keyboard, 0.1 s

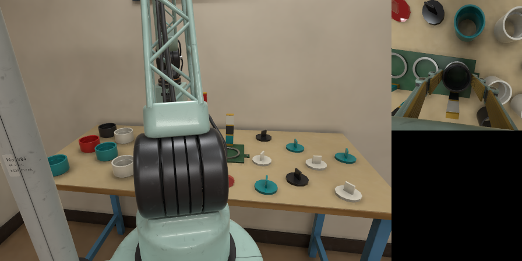R -106 449 950, 1 100 0, -98 1 18, 93. Base. Camera 1289, -1 39 92, 100 3 0

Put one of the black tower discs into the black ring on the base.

> r8
